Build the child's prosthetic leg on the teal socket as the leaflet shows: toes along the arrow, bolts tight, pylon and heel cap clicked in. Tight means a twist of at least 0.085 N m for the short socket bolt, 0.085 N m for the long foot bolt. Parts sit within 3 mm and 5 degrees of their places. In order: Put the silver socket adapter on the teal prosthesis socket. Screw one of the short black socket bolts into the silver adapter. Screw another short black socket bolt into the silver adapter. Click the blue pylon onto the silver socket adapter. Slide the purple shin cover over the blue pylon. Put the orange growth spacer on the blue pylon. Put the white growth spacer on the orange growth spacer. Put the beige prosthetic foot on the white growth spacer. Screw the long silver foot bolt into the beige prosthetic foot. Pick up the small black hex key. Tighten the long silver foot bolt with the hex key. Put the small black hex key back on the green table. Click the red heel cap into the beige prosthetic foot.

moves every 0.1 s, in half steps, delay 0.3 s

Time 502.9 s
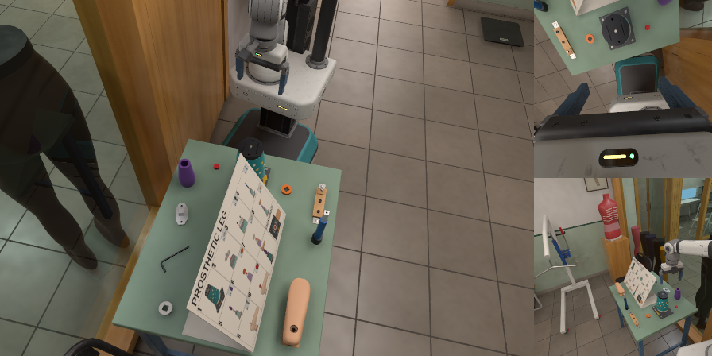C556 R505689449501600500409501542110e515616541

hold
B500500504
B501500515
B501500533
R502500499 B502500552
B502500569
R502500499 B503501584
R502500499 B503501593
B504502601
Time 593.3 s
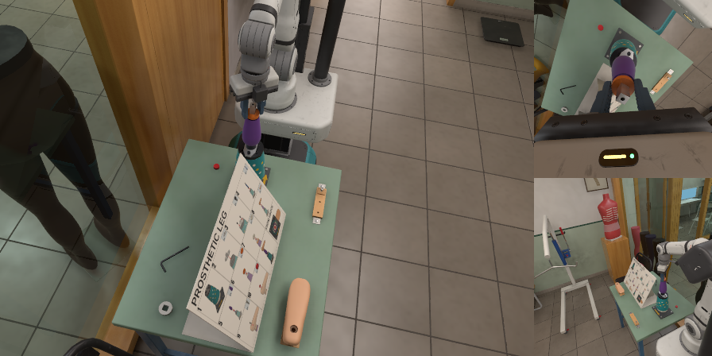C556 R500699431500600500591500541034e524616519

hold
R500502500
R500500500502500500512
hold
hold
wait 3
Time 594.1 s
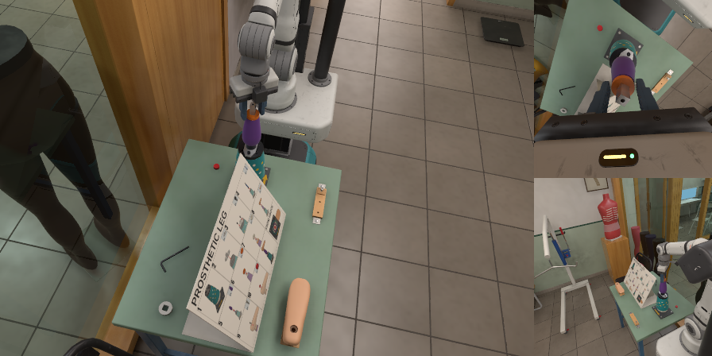C556 R500699430500600500591500541045e523616518

R500496500
R500488500e500488502
R500474500e500472500
R500462500e500460500
R500452500e500458502
R500446500e501458504
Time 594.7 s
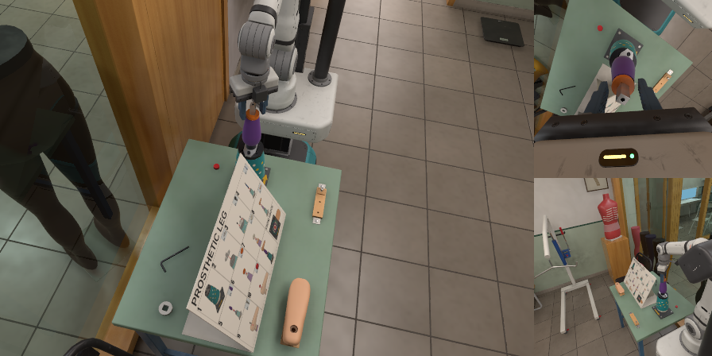C556 R500698431500600500591500541046e524616518

R500450500e500458502
R500458500e500458500
R500460500e500458500
R500460500e500458500
R500458500e500458500
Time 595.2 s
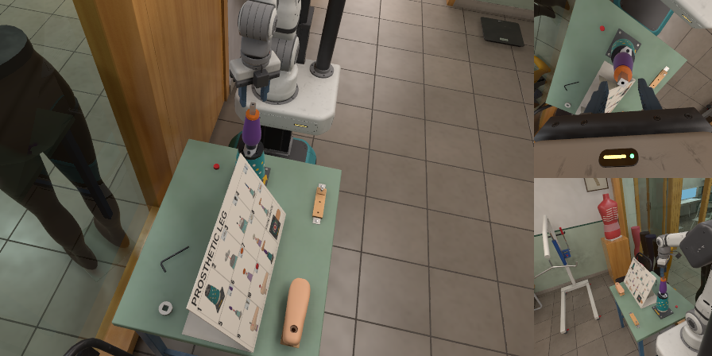C556 R500686431500600500591500541046e524605519

R500460500e500458500
R500460500e500458500
R498460500e500458500
R498458500e500458500
R500460500e500458500
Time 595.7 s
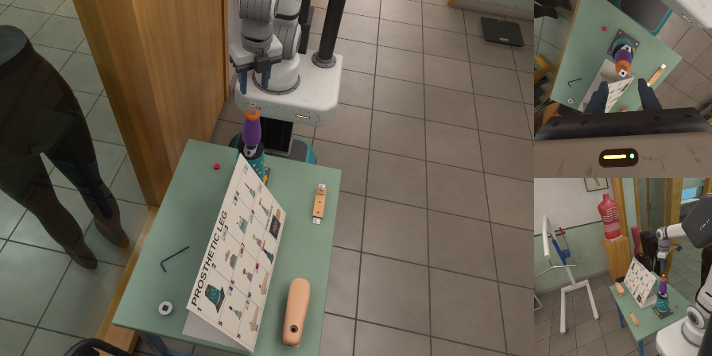C556 R500675431500600500591500541046e524593519

R502462500e500458500
R500472500e500458498
R500484500e500474498
R500496500
hold
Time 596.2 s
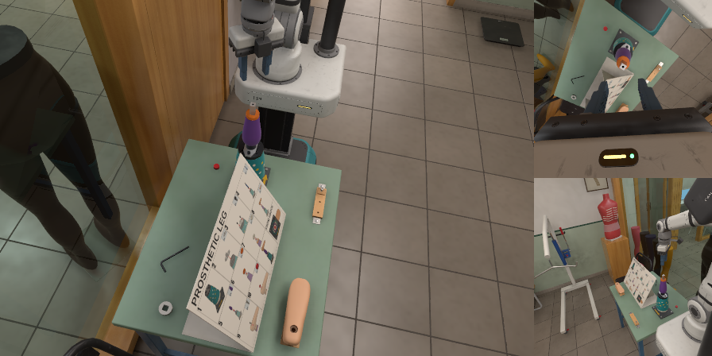C556 R500664431500600500591500541046e524582518

hold
hold
R498500499500500500508
R491506490498502500500
R482516478
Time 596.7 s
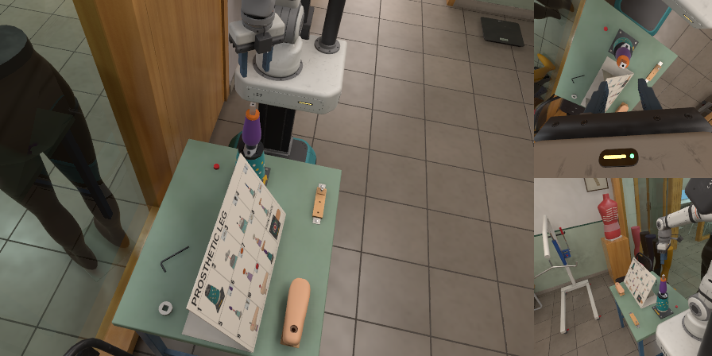C556 R500662431500600500591500541046e523579518

R469534456498502499500
R455552435496504499500
R446564421494506499500
R444570415492506500500
R446574414490508500500
